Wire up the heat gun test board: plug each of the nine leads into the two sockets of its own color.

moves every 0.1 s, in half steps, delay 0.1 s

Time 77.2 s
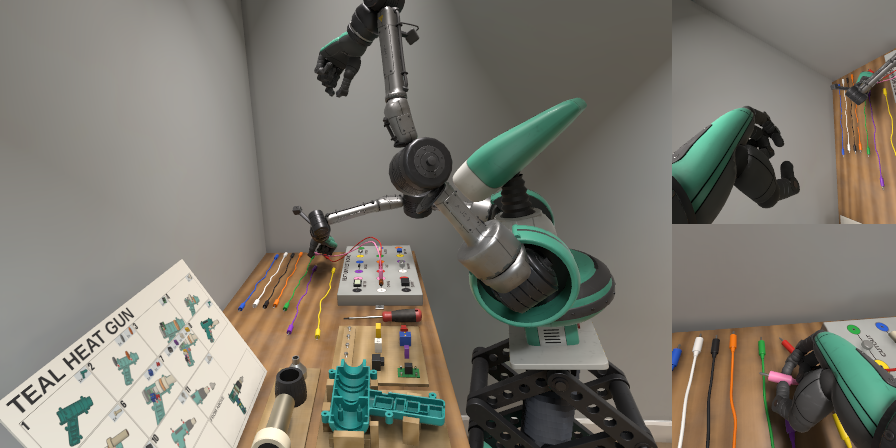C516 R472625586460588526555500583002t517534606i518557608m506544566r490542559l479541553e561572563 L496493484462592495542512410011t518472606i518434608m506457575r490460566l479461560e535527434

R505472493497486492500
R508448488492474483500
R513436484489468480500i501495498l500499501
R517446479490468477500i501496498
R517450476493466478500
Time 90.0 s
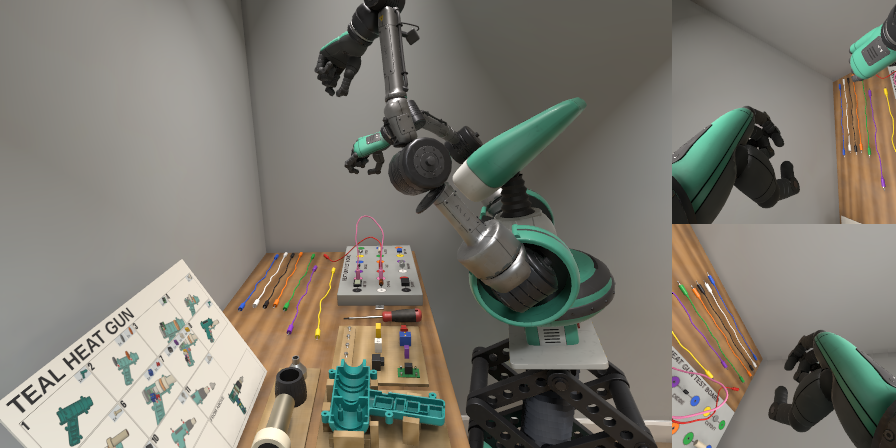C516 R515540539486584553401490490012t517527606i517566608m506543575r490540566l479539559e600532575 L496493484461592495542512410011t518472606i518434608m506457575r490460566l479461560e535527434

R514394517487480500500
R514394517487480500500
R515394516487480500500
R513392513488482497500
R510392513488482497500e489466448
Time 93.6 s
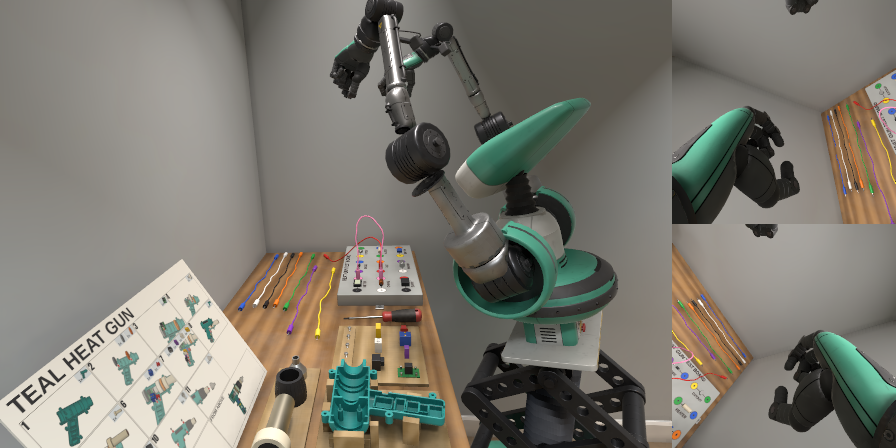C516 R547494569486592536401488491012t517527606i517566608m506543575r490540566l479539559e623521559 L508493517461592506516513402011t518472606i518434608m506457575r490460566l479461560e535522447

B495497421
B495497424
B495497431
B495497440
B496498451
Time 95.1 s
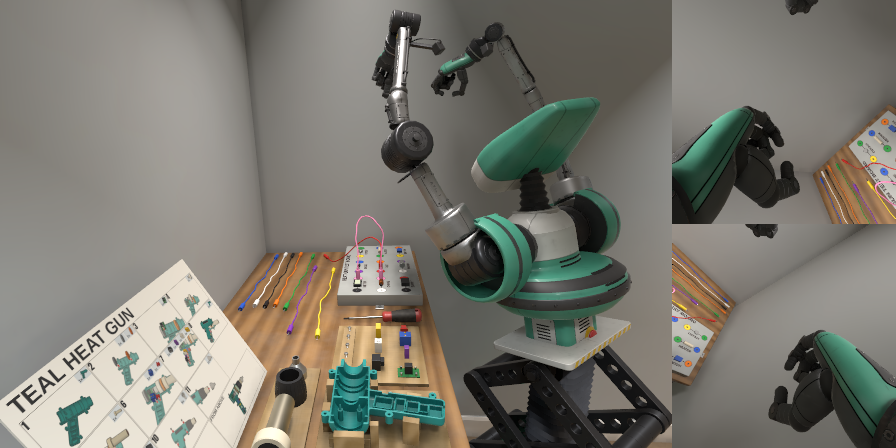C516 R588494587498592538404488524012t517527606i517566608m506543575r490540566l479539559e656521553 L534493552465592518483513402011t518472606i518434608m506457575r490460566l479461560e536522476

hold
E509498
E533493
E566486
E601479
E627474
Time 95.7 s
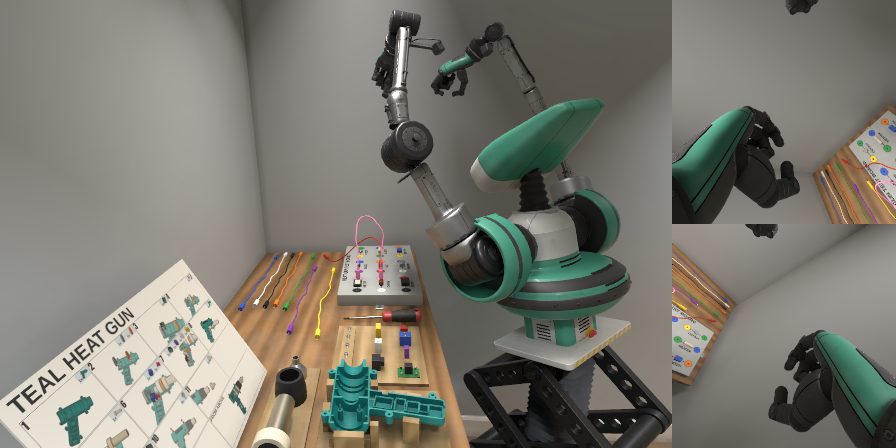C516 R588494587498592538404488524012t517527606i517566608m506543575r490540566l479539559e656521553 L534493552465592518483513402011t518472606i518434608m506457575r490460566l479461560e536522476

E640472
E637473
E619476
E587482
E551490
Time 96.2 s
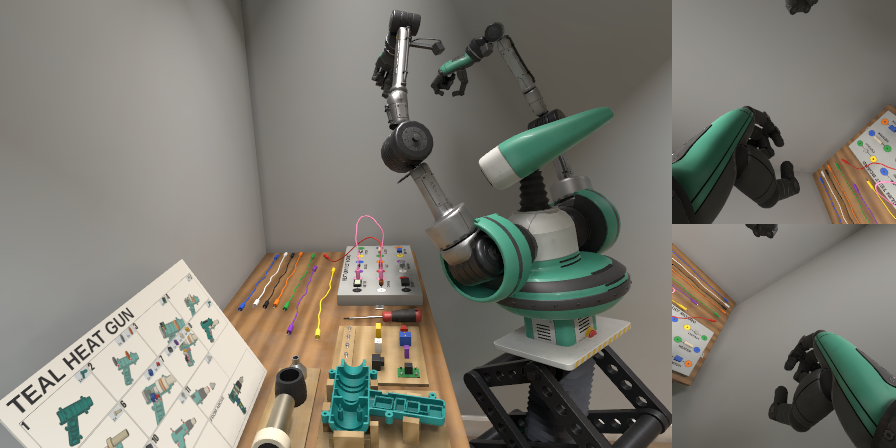C516 R588494587498592538404488524012t517527606i517566608m506543575r490540566l479539559e656521553 L534493552465592518483513402011t518472606i518434608m506457575r490460566l479461560e536522476

hold
hold
hold
hold
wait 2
L493538509497486492500
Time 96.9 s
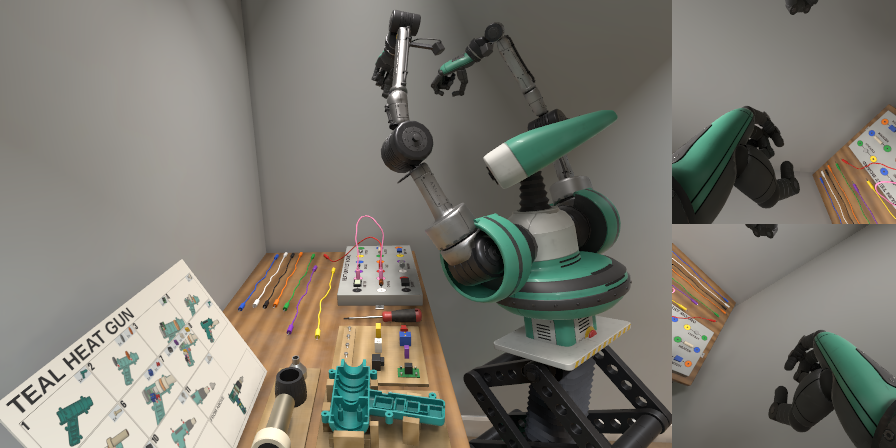C516 R588494587498592538404488524012t517527606i517566608m506543575r490540566l479539559e656521553 L534493552465592518483513402011t518472606i518434608m506457575r490460566l479461560e536522476

L485578518497470486500
L476600526498464482500
L472598529498464482500e447538490
L469594533498464482500e459534494
L472590534499464481500e465532498
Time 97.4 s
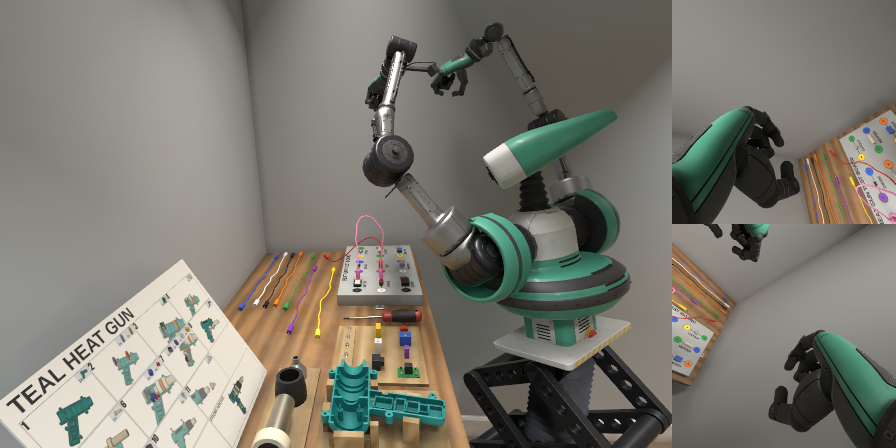C516 R587494587498592538404488524012t517527606i517566608m506543575r490540566l479539559e656521553 L529514557474596508510511401011t518472606i518434608m506457575r490460566l479461560e522531474

L470588539502464482500e469534503
L467588542502462482500e474532505
L463588544504462482500
L461586544506464483500
L461586544507464485500
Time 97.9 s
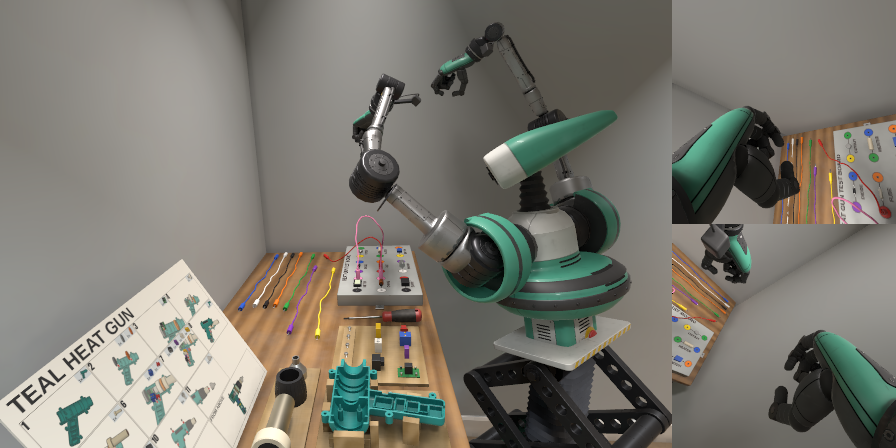C516 R588494587498592538404488524012t517527606i517566608m506543575r490540566l479539559e656521553 L521537567488599504543508410011t518472606i518434608m506457575r490460566l479461560e515539476

L461586544507464485500
L462584546509464484500e487528516
L460584547510464486500e489526517
L460584547510464486500e492528518
L462584546512464487500
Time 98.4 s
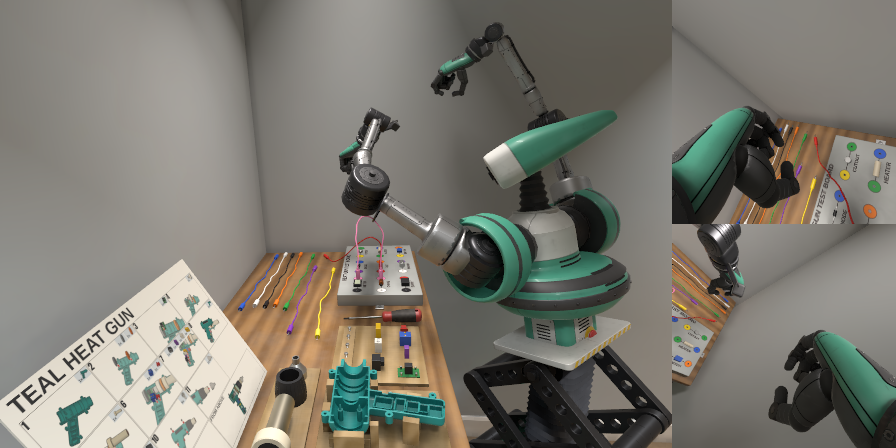C516 R588494587498592538404488524012t517527606i517566608m506543575r490540566l479539559e656521553 L512557578499600508568507427011t518472606i518434608m506457575r490460566l479461560e512546479

L462584546513462489500
L463582544515462488500
L465586543515464488500
L464586541515464490500e499530526
L466586540514464493500
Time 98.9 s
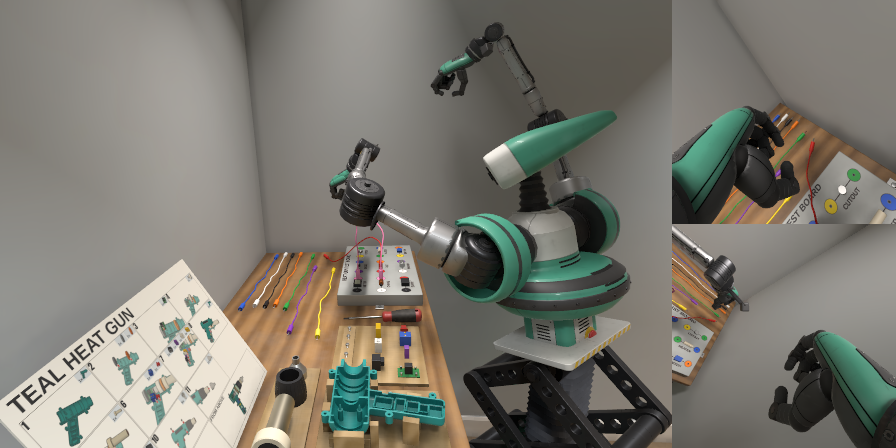C516 R588494587498592538404488524012t517527606i517566608m506543575r490540566l479539559e656521553 L502581591507597521590504456011t518472606i518434608m506457575r490460566l479461560e511556487

L468584540517462494500
L469588537517462494500
L470588535517462494500
L473590531518464496500e511538534
L478590527518464498500e514534531
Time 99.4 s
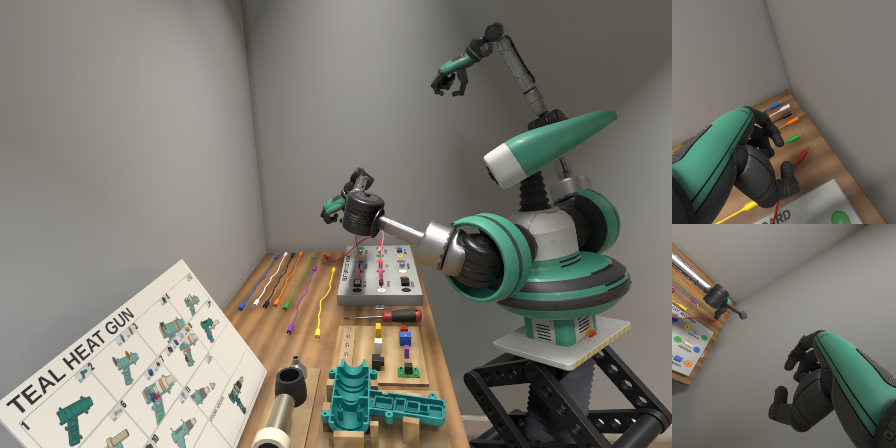C516 R588494587498592538404488524012t517527606i517566608m506543575r490540566l479539559e656521553 L493604601503593536599501488011t518472606i518434608m506457575r490460566l479461560e513566495

L481590524519464499500
L485586518517464500500
L492558512511476500500
hold
hold
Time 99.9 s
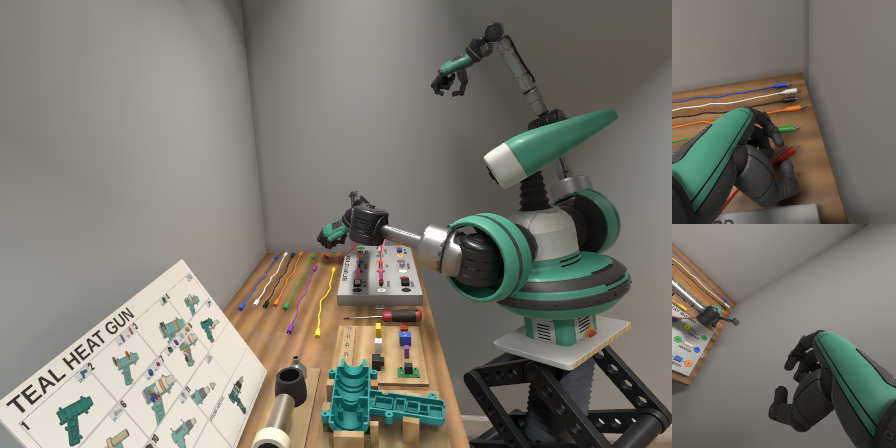C516 R588494587498592538404488524012t517527606i517566608m506543575r490540566l479539559e656521554 L489623607493588547599500514011t518472606i518434608m506457575r490460566l479461560e516574502

hold
hold
hold
L486522497500502500500
L472542493
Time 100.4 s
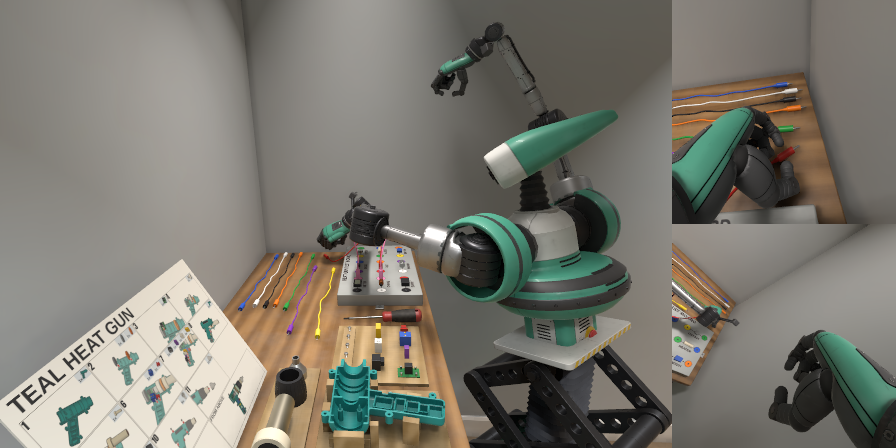C516 R588494587498592538404488524012t517527606i517566608m506543575r490540566l479539559e657521553 L489623607493588547599500514011t518472606i518434608m506457575r490460566l479461560e516574501

L467556491500502500500
L475550494
L486542497500502500500
L495528498
L500514500
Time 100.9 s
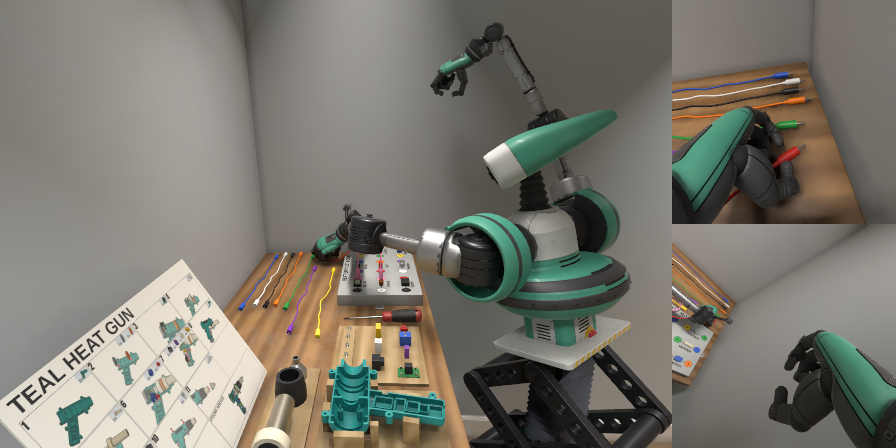C516 R588494587498592538404488524012t517527606i517566608m506543575r490540566l479539559e656521553 L483635606494588547599500512011t518471606i518434608m506457575r490460566l479461560e514580501

hold
Lt499501501i499499500
hold
Lt499498501i500502501
L500506500t499496501i500504501
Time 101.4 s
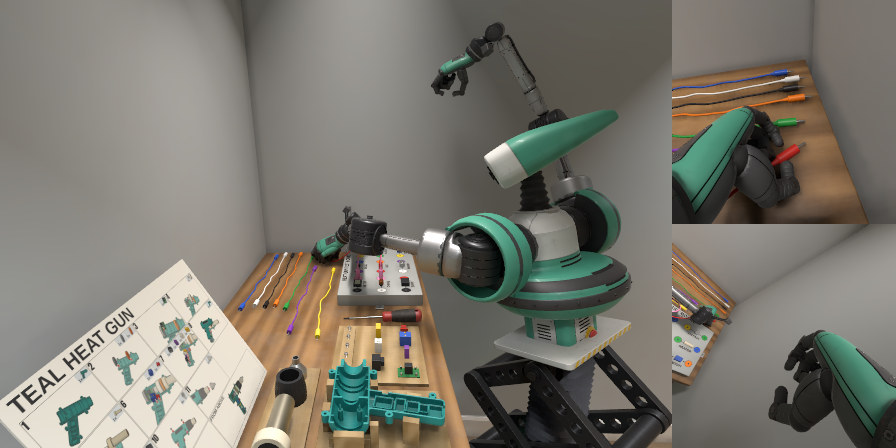C516 R588494587498592538404488524012t517527606i517566608m506543575r490540566l479539559e657521554 L483635606494588548599500512011t518471606i518434607m506457575r490460566l479461560e514581501

L500504500
Lt499496500i500505500e501494502
Li501505500
Li501505500
Lt500498500i501505500
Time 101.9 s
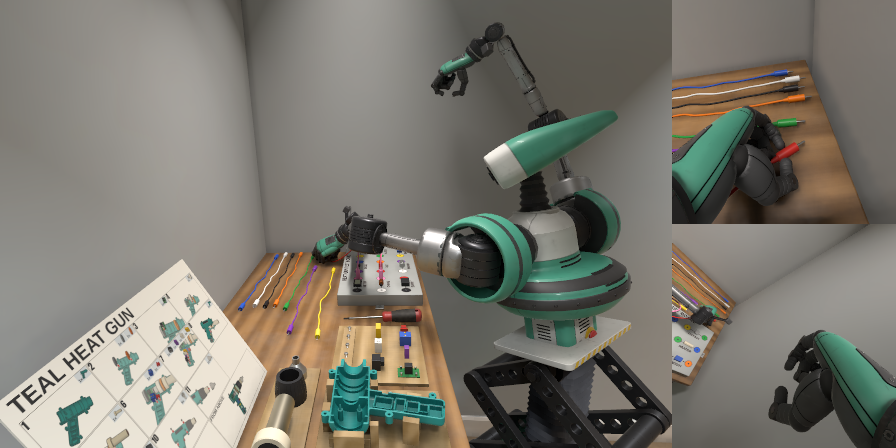C516 R588494587498592538404488524012t517527606i517566608m506543575r490540566l479539559e656521553 L483635606494588548599500512004t518467606i518440608m506457574r490460566l479461560e514580501

Lt500501500i500501499
L500500500t500498498i500503498m500500498r500500498l500499498
L500492500t500495497i501505497m500500497r500500497l501500497
L502478499i501504498m500500497r500500497l501500497
L502468499t500496500m500500497r500500497l501499497
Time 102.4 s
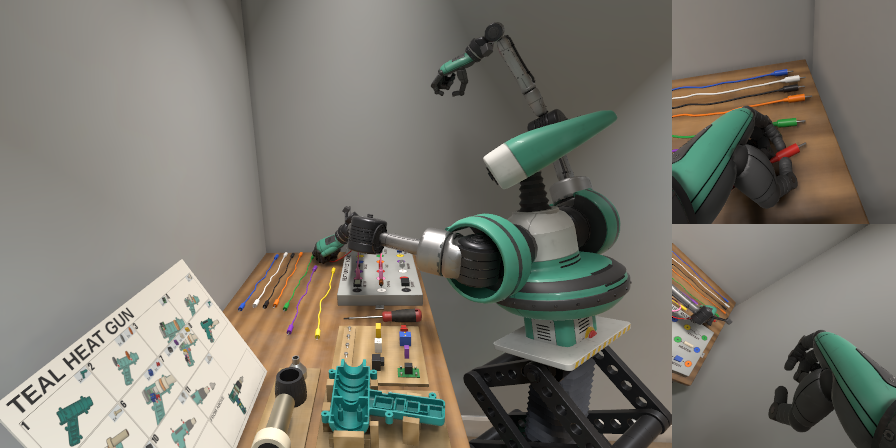C516 R588494587498592538404488524012t517527606i517566608m506543575r490540566l479539559e656521553 L483635606494588547599500512002t518466605i519443607m506457573r490460564l479461558e514579501

L501458497t500499500i500503499m500500497r500500497l500500498
L500450500m500500497r500500497l500500498
L500458500t501498499m500500497r500499498l500499498
Lm500500497
hold
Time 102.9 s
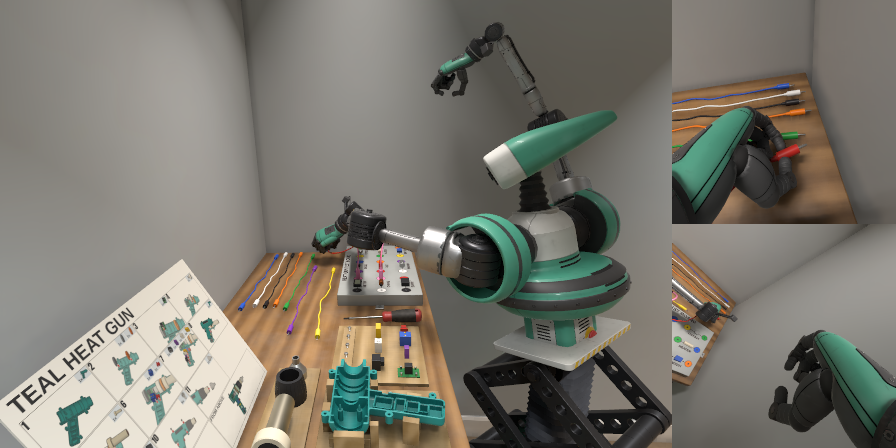C516 R588494587498592538404488524012t517527606i517566608m506543575r490540566l479539559e656521553 L483625605494588547599500512002t518466606i518442608m506456567r490460560l479460554e514576500

hold
L528462494493506498500
L553426487484514497500e503454497
L567404479478518498500m500499500r500499499e506444493
L569408472475520496500t500497498i501504498m500499499e507446491
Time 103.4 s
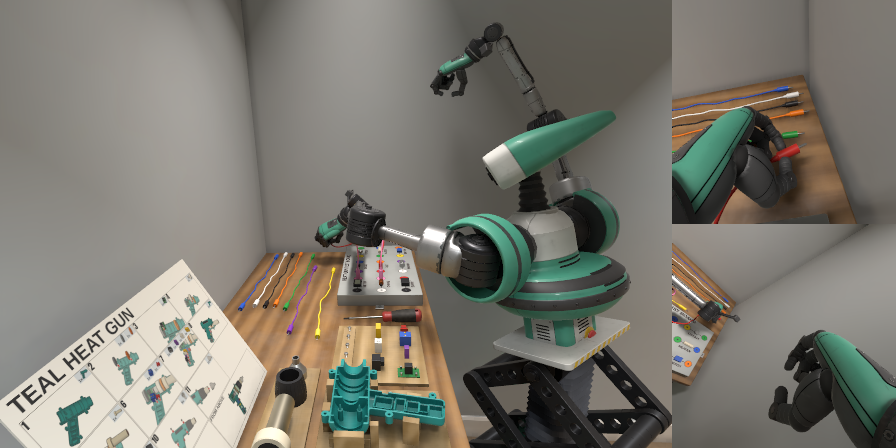C516 R587494587498592538404488524012t517527606i517566608m506543575r490540566l479539559e656521553 L489616604497591542600500506002t518466606i518442608m506456566r490459559l479459553e514568499

L568414464473522497500t500496498m500499498r500499498l500500499e506448487
L566418459471522498500t500495498i501505498l500499498
L565424450470524498500i501506497m500500498r499499498
L565430444470524498500t501494498
L561438439470526500500i501506497
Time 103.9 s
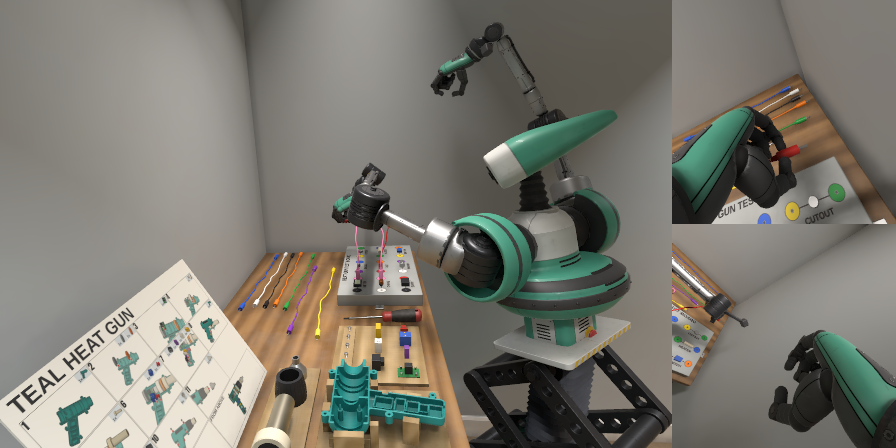C516 R588494587498592538404488524012t517527606i517566608m506543575r490540566l479539559e656521553 L505597594504598521599498490002t517466606i519443608m506455564r490458557l478458552e516559496

L557448436469526503500t501493497i501507497r500499499
L553458431467526504500e502466478
L551468430468524505500e502468478
L546476430470524507500e501470474
L544486428470526507500e505460468
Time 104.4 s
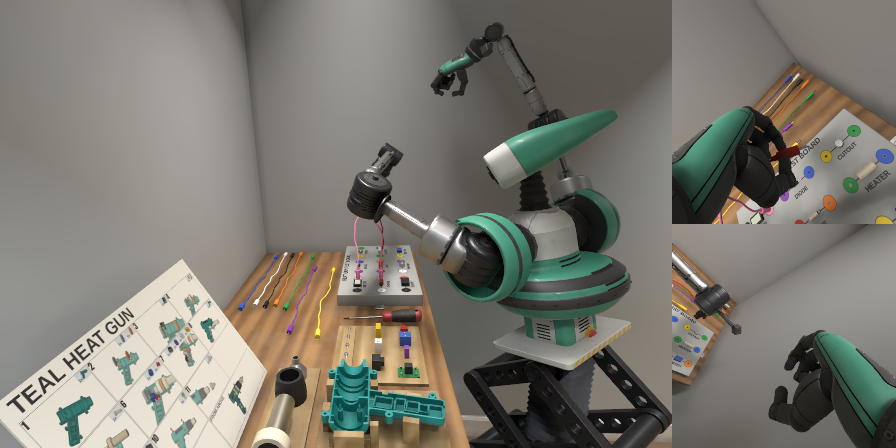C516 R588494587498592538404488524012t517527606i517566608m506543575r490540566l479539559e657521554 L519585577503600495595496469001t517465606i519443608m506455563r490457556l478458551e516550490

L541494427469526509500e508456465
L539500428469526509500e514450463
L538510429472526510500e512458464
L534516430473526512500e508470469
L533526432473526512500e509474473
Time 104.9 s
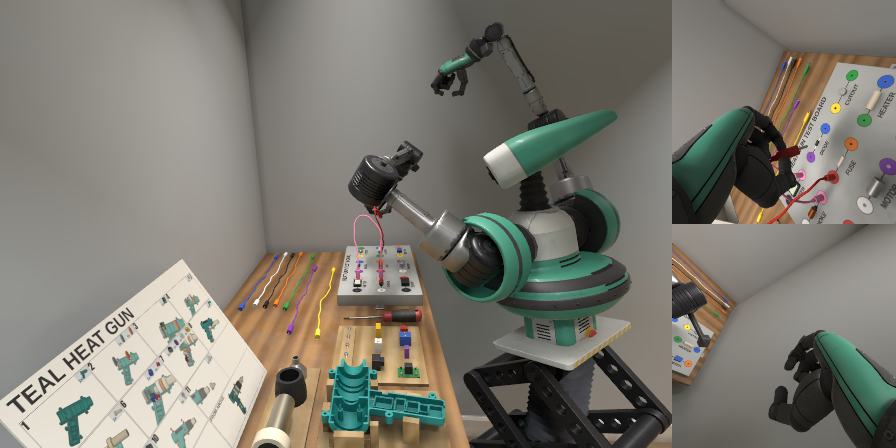C516 R588494587498592538404488524012t517527606i517566608m506543575r490540566l479539559e656521553 L530584556488594469585493447001t517465606i519443608m506455563r490457556l478458551e518538480

L530534436473524514500e509478478
L528542438474524516500e505486485
L529550440476526515500e500496496
L527560445477526517500e501500504
L524568449477526517500
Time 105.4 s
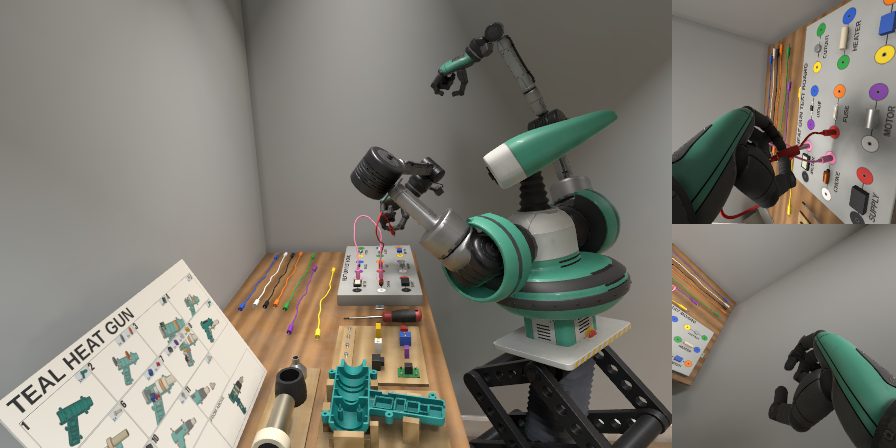C516 R588494587498592538404488524012t517527606i517566608m506543575r490540566l479539559e656521553 L536593540469584455573491432001t517465606i519443608m506455563r490457556l478458551e519535476

L521572458479524518500t502495498i501506497
L520572467483522517500t502494498
L516568475486518514500t502495498
L513558482489516510500t501497499i501504498
L507536491494510507500m500500501r500500501e511504524
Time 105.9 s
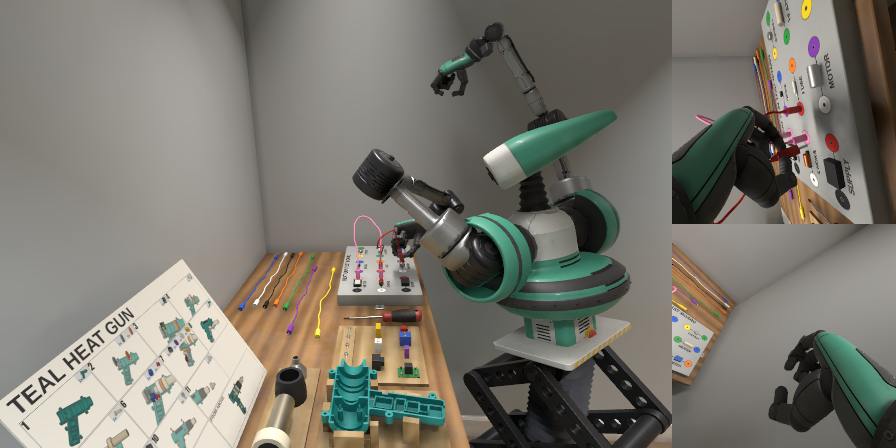C516 R588494587498592538404488524012t517527606i517566608m506543575r490540566l479539559e656521553 L541612529446568451559488420001t518466606i519443608m506455563r490457556l478458551e521538485

Li500503498m500500502r500501501l501501501
Lr500501502
Ll500501501
Lm500500501l500500501
L500504500
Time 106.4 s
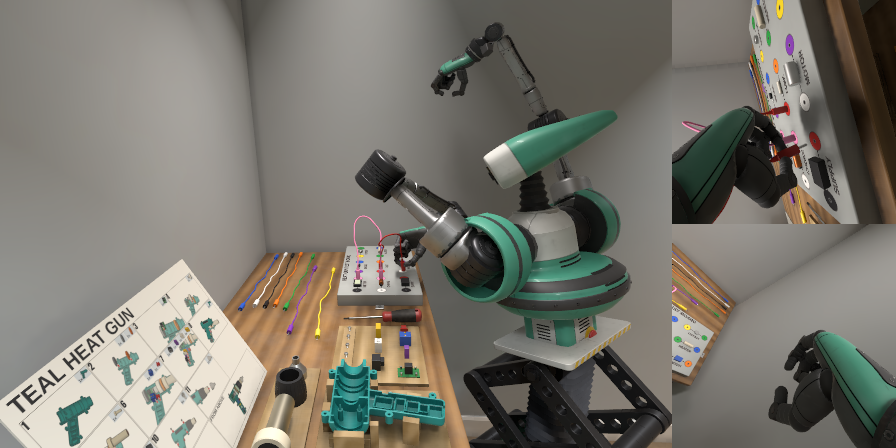C516 R588494587498592538404488524012t517527606i517566608m506543575r490540566l479539559e656521553 L541615529443566451556488418002t518466606i518443608m506455565r490458558l478459552e522538486

L499510503
L498516501
L500516500
L500512500
L500508500
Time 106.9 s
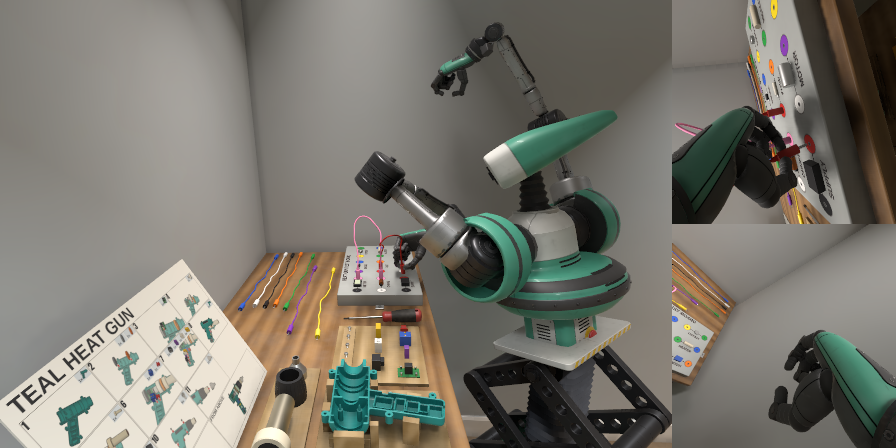C516 R588494587498592538404488524012t517527606i517566608m506543575r490540566l479539559e656521553 L541617529443566451556488418002t518466606i518443608m506456565r490458558l478459553e522539488

L503504501
L508504505
L508502505501500497500
hold
Lt500497499
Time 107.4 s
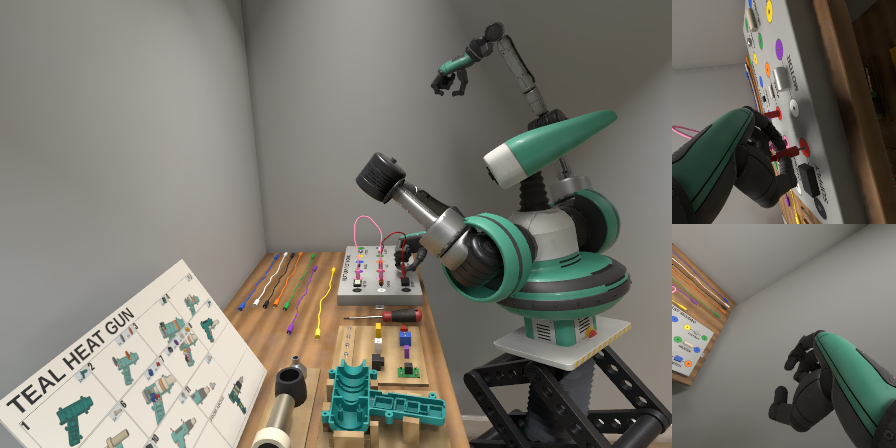C516 R588494587498592538404488524012t517527606i517566608m506543575r490540566l479539559e656521553 L542619530444567451556488418002t518466606i518443608m506456565r490458558l478459553e523540489

hold
hold
hold
hold
L502502499t500494497i501507497m500500501r500500501l501500501
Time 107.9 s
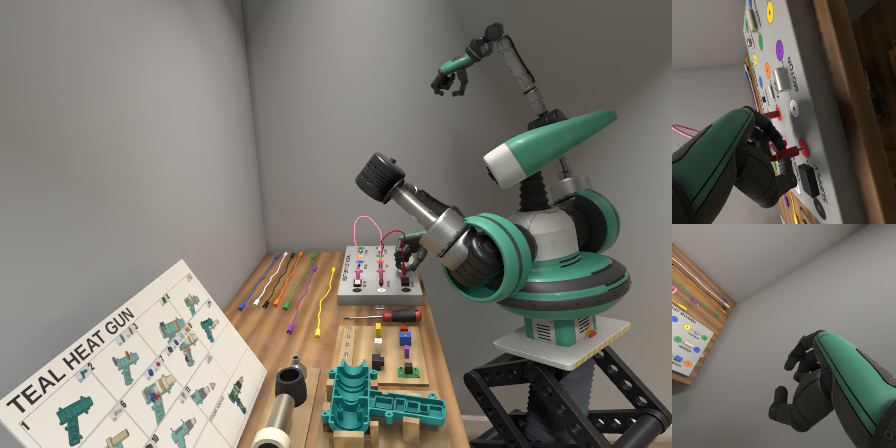C516 R588494587498592538404488524012t517527606i517566608m506543575r490540566l479539559e656521553 L542619530444567451556488418002t518466606i518443608m506456565r490458558l478459553e523540489

L504508499t500489494i502511494
L504514499t501485492i503515491m500500499r500500499l500500499
L501520497t502483490i504517489m500500498r500499498
L500524496t503480489i504520487r500499498l500499498
L502522495t504478486i505522484m500499498r500499498
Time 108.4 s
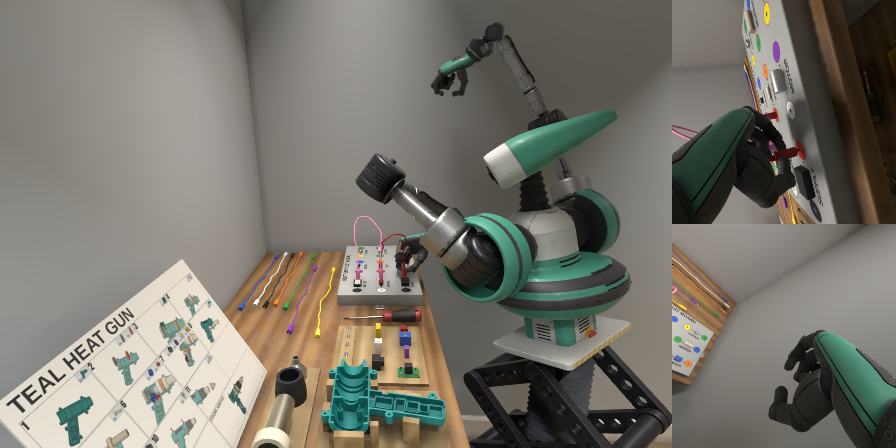C516 R588494587498592538404488524012t517527606i517566608m506543575r490540566l479539559e656521553 L543621530444567452556489418001t516465605i518443608m506456565r490457557l478459552e523541491

L502522495t505476484i506524481
L500518496t506474482i507526479
L500516496497500499500
L501512497
Li507527478
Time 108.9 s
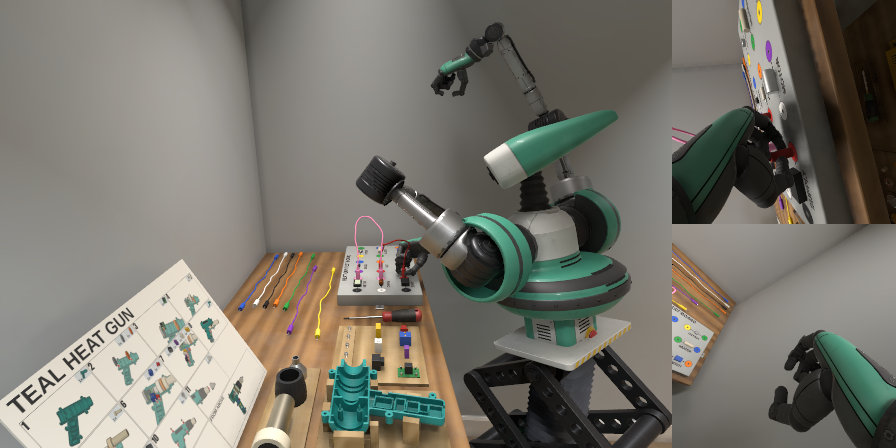C516 R588494587498592538404488524012t517527606i517566608m506543575r490540566l479539559e656521553 L543623530444567452557489418000t515464605i518442608m506455563r490457556l478458551e523542492

hold
L501512497
L502514499
L502516499
L501518497
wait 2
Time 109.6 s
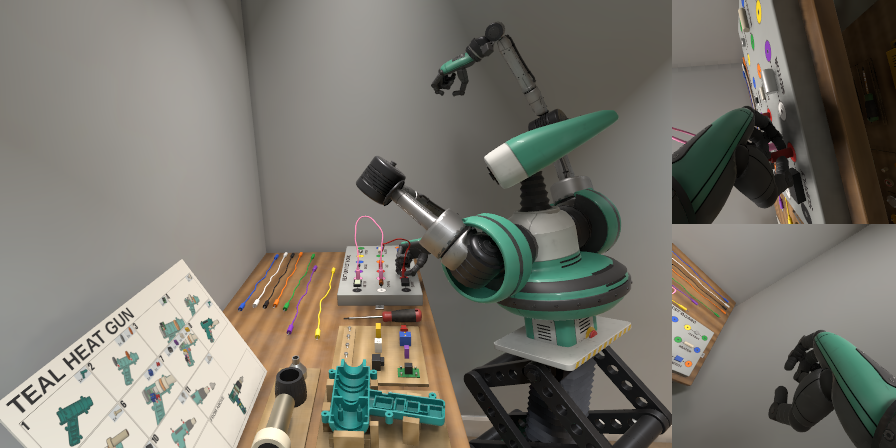C516 R588494587498592539404488524012t517527606i517566608m506543575r490540566l479539559e656521553 L543624530444567452557490418000t515464605i518442608m506455563r490457556l478458551e523542492

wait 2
L499512498t506476484i506525481
L497506499t505487494i504515490m500501504r500502503l500500501
L497504499t503501500i500499497m500502507r500503507l501502505
L499500498t502508501i499492499m500501507r500502508l501503507e504496500
L503494501t502509502i499491500m500500504r500501507e506490500
L506482504t501508501i499492501m500500503r500500506l500501504e510486498
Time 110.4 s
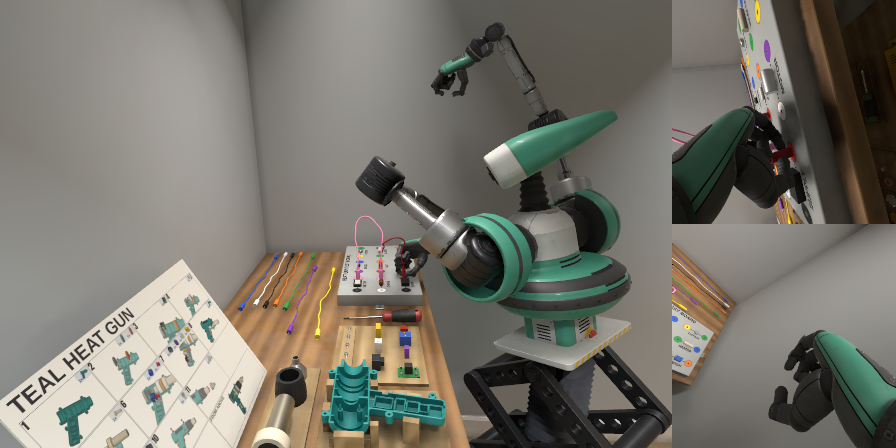C516 R588494587498592538404488524012t517527606i517566608m506543575r490540566l479539559e656521553 L543623530444567452556488418007t517469606i518437607m506456570r490460563l479461557e523541492

L509460507t501502500i500498500m500500505e522464485
L512434508m500500504r500500503e526452473
L512410508t500499500i500501500m500500502r500500501e517454460
L510402505r500500499e507464457
L504434500r500500498
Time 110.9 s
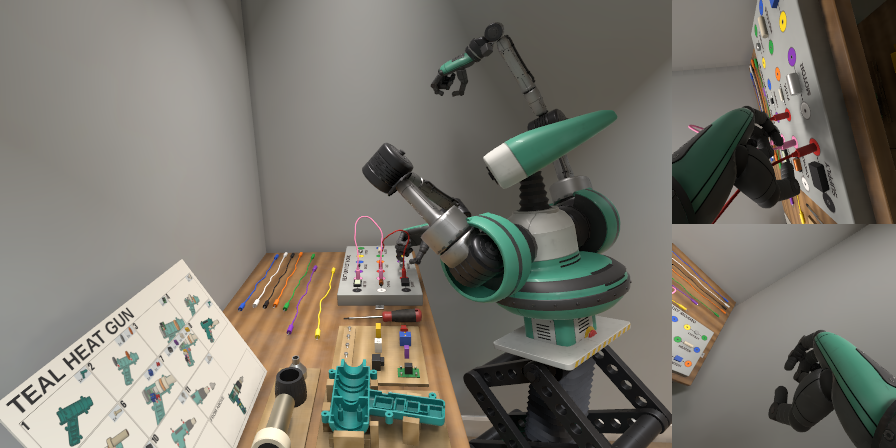C516 R588494587498592538404488524012t517527606i517566608m506543575r490540566l479539559e656521553 L545608532444567451556488418013t518473606i517433607m506456574r490460568l479461560e527532485

L500472500
hold
hold
L487474505508490493500t499503500i499497500
L474448510518482485500t499509501i499492500
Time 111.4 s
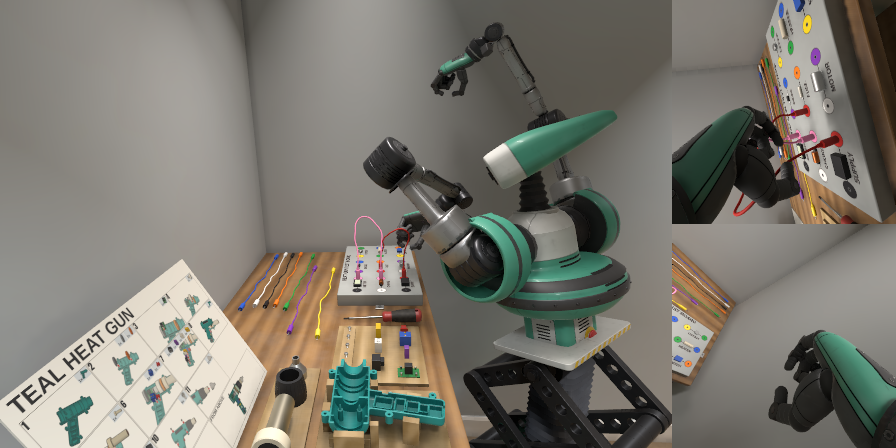C516 R588494587498592538404488524012t517527606i517566608m506543575r490540566l479539559e656521553 L545602532444567451557488419013t518473606i517433608m506457574r490460566l479461560e527531482

L461436516523476481500t498514503i498487503
L456444519523476481500t497516510i498484511
L449452523523476481500t498514515i499484517
L445458525525478482500t500511513
L439464527526478484500e478512463
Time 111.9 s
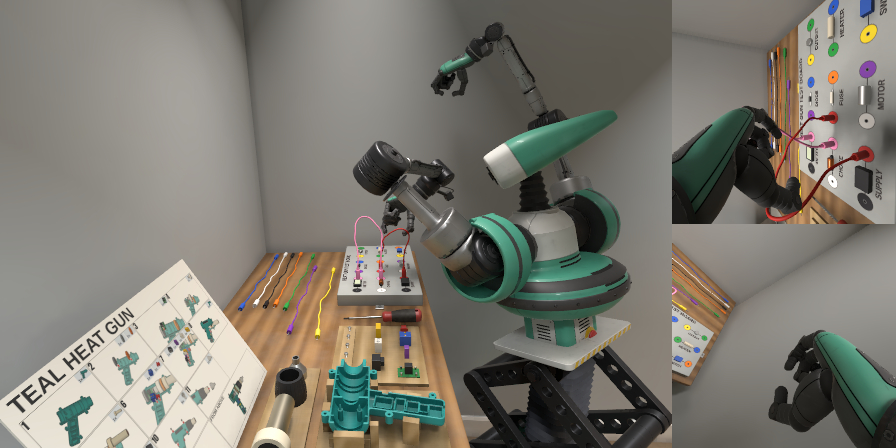C516 R588494587498592538404488524012t517527606i517566608m506543575r490540566l479539559e656521553 L535588537467584457571492430045t515493620i515410623m506456574r490460566l479461560e518533470

L436470528527478486500t501502502e480512469
L432478529527476486500t501500501e480516473
L432484529527476488500
L429492533529478487500t499500500
L427496533530478489500
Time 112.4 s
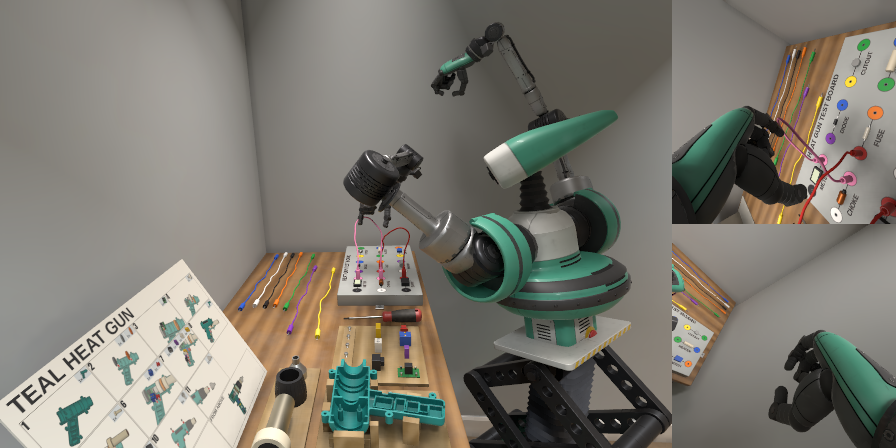C516 R588494587498592538404488524012t517527606i517566608m506543575r490540566l479539559e656521553 L519582545486596474583497445049t516497625i515409625m506457574r490460566l479461560e513538463

L426504532531478491500
L428508531531478493500
L429516533531480493500e482524487
L429522533531480493500e485522488
L431532532532480495500
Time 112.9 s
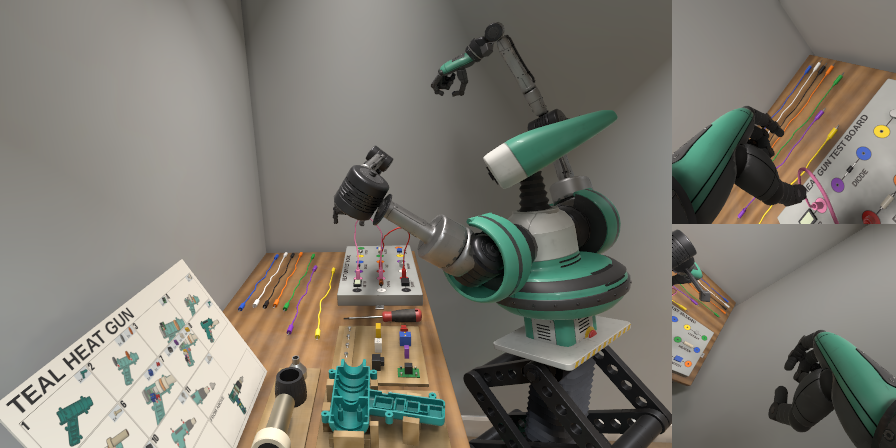C516 R588494587498592538404488524012t517527606i517566608m506543575r490540566l479539559e656521553 L500585555498600499592502461049t515497624i515409626m506456574r490460566l479461560e508545460

L432538529533478496500
L434548529533478496500
L438554527533480498500
L443566525534480500500
L451574522533480503500e485534495
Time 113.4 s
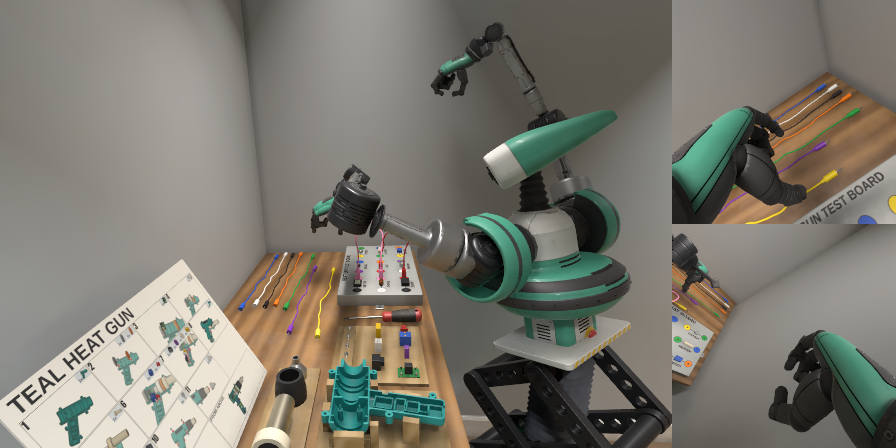C516 R588494587498592538404488524012t517527606i517566608m506543575r490540566l479539559e656521553 L485595563499597524597506478049t515497624i515409626m506457574r490460566l479461560e504552459

L458588520533480503500
L468588516531482503500e483550500
L482562509520488501500e485546501
L494524502509496501500e494522500
hold
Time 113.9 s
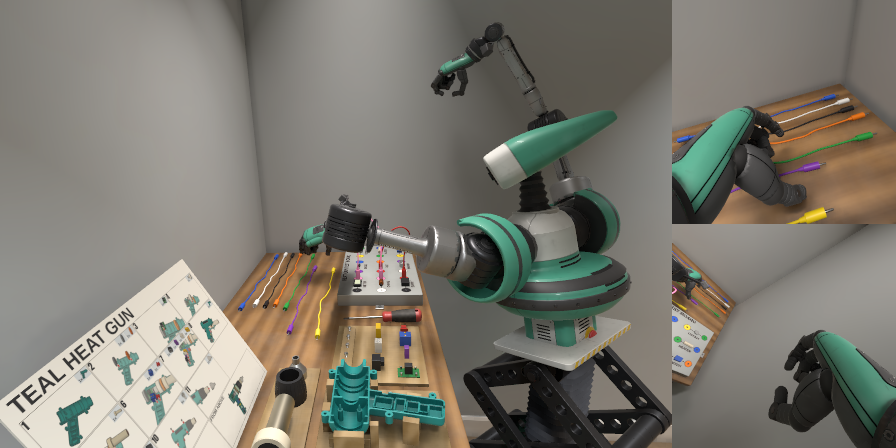C516 R587494587498592538404488524012t517527606i517566608m506543575r490540566l479539559e656521553 L475614568493588548599511496049t515497624i515409626m506456574r490460566l479461560e500563459

hold
hold
hold
L518530502500504500500
L537556501500508500500
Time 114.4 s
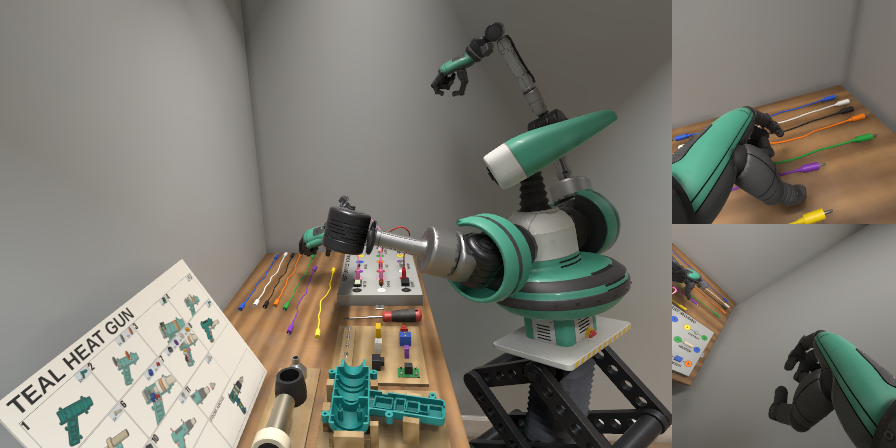C516 R588494587498592538404488524012t517527606i517566608m506543575r490540566l479539559e656521553 L475614568492587548599511496049t515497624i515409626m506457574r490460566l479461560e500564459

L539564501500508500500
L529552502500506500500
L515544501
L504536500e500508511
L492522501e500502506
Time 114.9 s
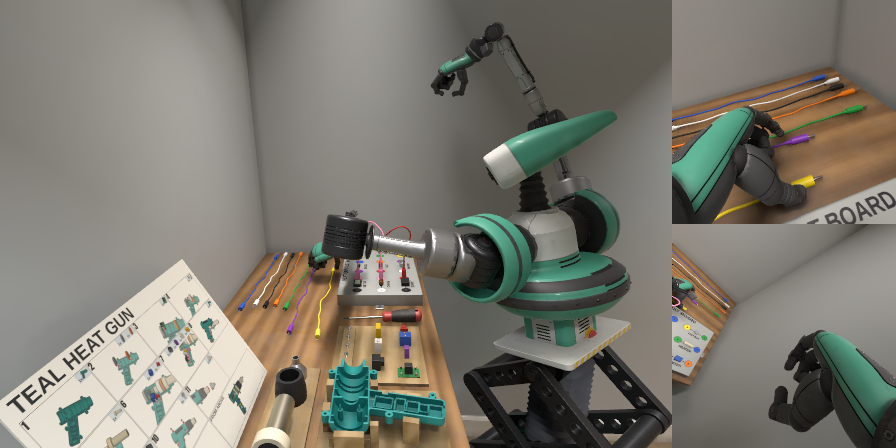C516 R588494587498592538404488524012t517527606i517566608m506543575r490540566l479539559e656521553 L482628569495587548599511491049t515497624i515409626m506456574r490460566l479461560e499568460

L483508500
L475508501
L473508502
L481506501t497496501
L489506500t496494501
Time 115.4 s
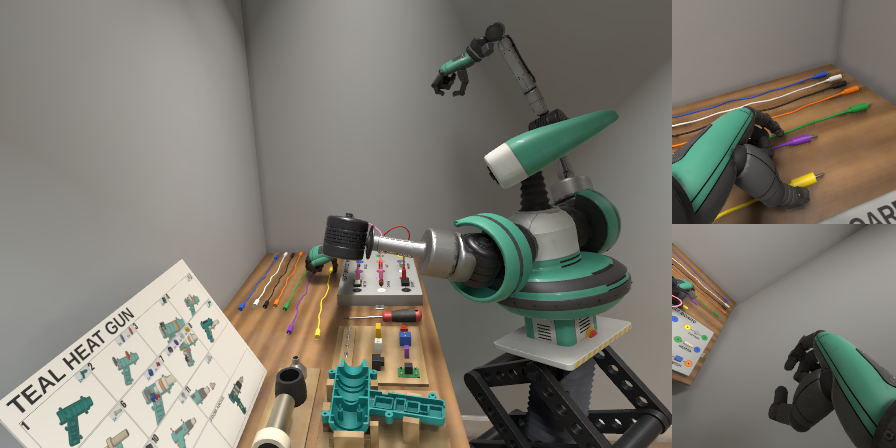C516 R588494587498592538404488524012t517527606i517566608m506543575r490540566l479539559e656521553 L478630569496587549599510490053t518501624i515409626m506456574r490460566l479461560e499568460

hold
Lt495492500
Lt495495500i500501500
L497500499t497495499i500506491
L497492499t498492494i501511483
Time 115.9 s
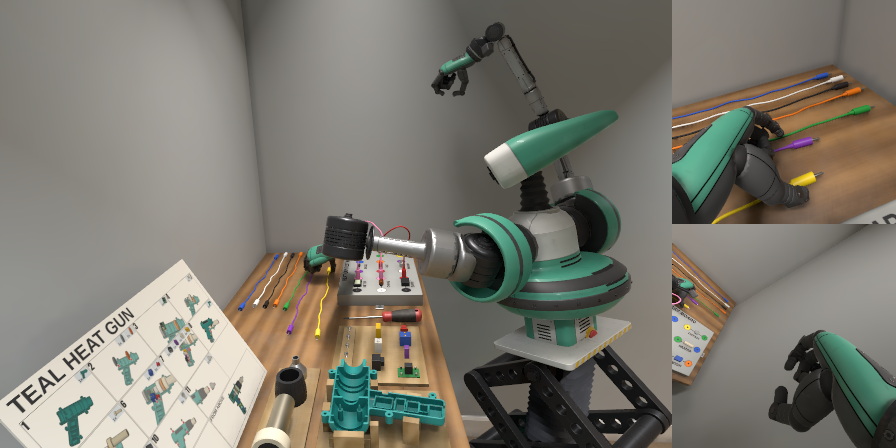C516 R588494587498592538404488524012t517527606i517566608m506543575r490540566l479539559e656521553 L478630569496587549599510490051t517500624i515410625m506456574r490460566l479461560e499568460

L497482499t499487486i501510484
L500474500t500489484i501509491
L500476500t501491488i501510497
L500486500t501489495i501510500
L502494499t501490498i500505500
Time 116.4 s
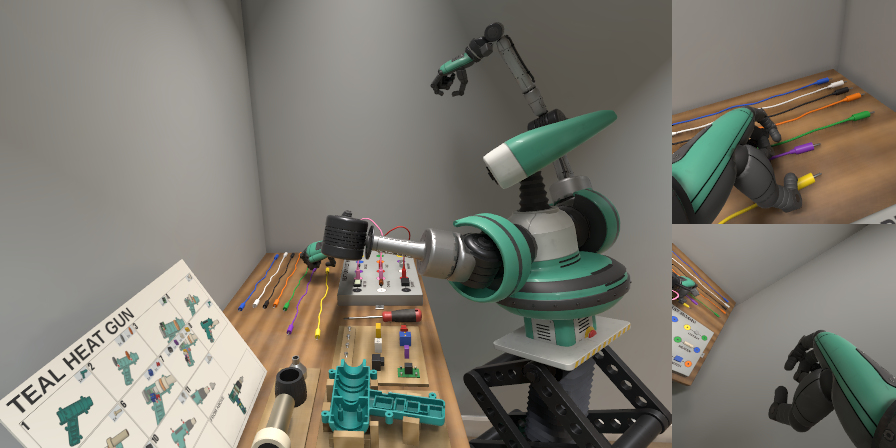C516 R588494587498592538404488524012t517527606i517566608m506543575r490540566l479539559e656521553 L477625569495587548599511491025t516482607i517429608m506457574r490460566l479461560e499567460

L506496500t501492499i501503500
L513496501501500497500t500500499i501504498m500500499l500500499
L520496501500500494500t499507500i500501500m499500500l500499500
L525496499500500494500t500501500
L528496500500500494500t500497501
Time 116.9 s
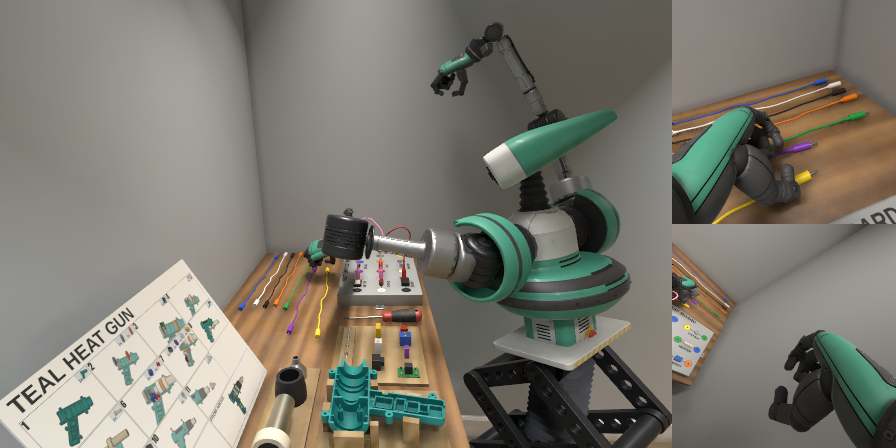C516 R588494587498592538404488524012t517527606i517566608m506543575r490540566l479539559e656521553 L480625569497587548599508491018t517478606i518434607m506457574r490460566l478461559e499567460

L530496502499500492500t501496500
L530496502499502492500t500497499i500504499m501500500
L530496500497500492500t501488495i502513494m501500498r500500498l500500498
L530496500499500492500t500498500i500499500m501500500r499500500l500501500
L524496502i499495502m500500501r500500501
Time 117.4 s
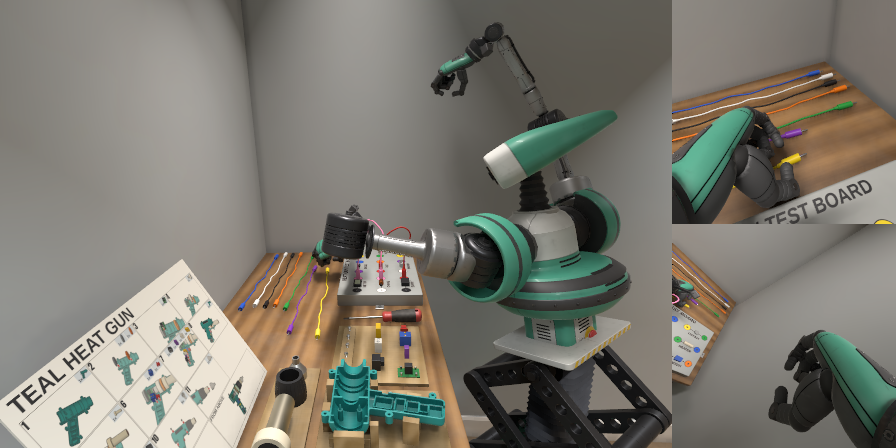C516 R588494587498592538404488524012t517527606i517566608m506543575r490540566l479539559e656521553 L488624569503588548600502491004t517468604i519441605m507457573r490460565l478460559e499566460

Li499493503r500500501
hold
hold
L485512501500496500500
L473522502500490500500
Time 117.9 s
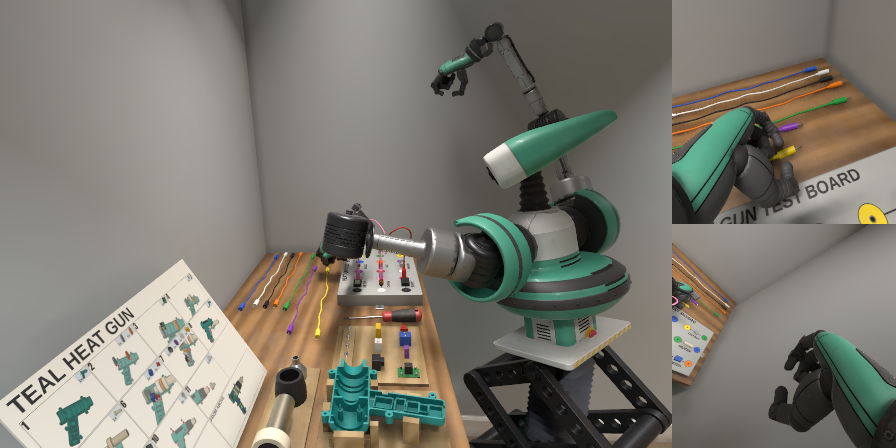C516 R588494587498592538404488524012t517527606i517566608m506543575r490540566l479539559e656521553 L490624570504588548600500491012t517472606i518434608m506457574r490460566l478461560e499566461

L469526503500490500500
L474524503500492500500
L485528501500494500500
L494530500
L500532500e500502506
